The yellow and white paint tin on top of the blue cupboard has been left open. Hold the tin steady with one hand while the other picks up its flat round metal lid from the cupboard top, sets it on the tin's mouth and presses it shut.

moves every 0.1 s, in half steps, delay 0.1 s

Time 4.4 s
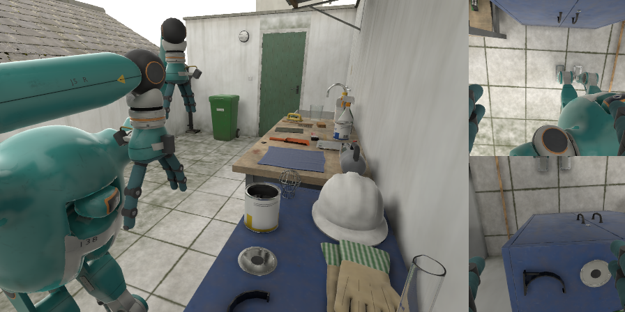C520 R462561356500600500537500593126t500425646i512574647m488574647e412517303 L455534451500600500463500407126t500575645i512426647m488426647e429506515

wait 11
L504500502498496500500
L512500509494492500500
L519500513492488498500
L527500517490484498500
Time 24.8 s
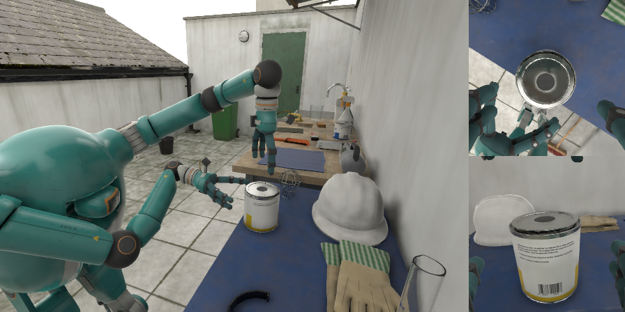C520 R502591423592512461461500408126t500424645i512574647m488574647e428609378 L522562416501600500517500401105t500562645i512439647m488439646e482527474

L500494500
R498500502
hold
R500500500
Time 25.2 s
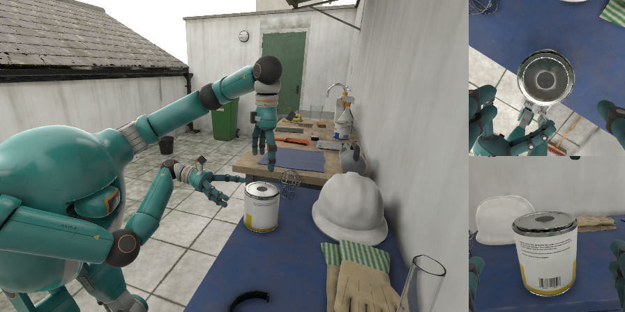C520 R499590424591512461461500408126t500424645i512574647m488574647e427609380 L522561416501600500517500401106t500562645i512439647m488439646e481524473

hold
hold
hold
hold
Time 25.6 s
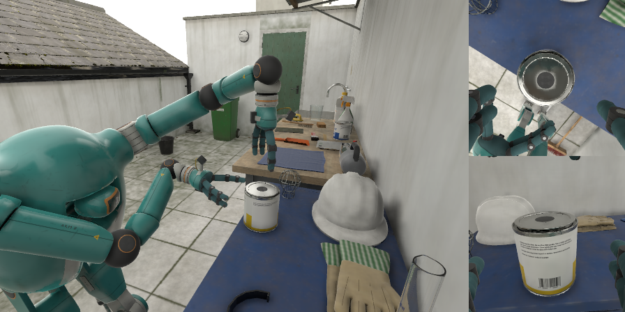C520 R499590424591512461461500408126t500424645i512574647m488574647e427609380 L522561416501600500517500401106t500562645i512439647m488439646e481524473

hold
hold
hold
hold
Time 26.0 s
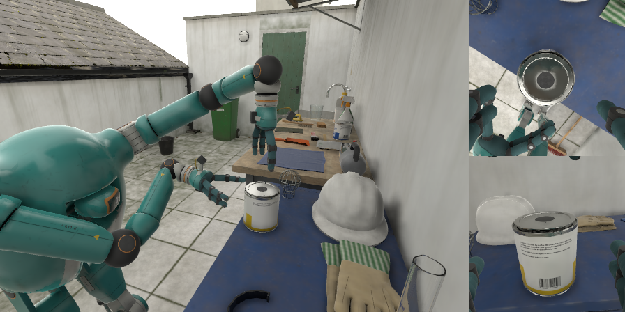C520 R499590424591512461461500408126t500424645i512574647m488574647e427609380 L522561416501600500517500401106t500562645i512439647m488439646e481524473

done
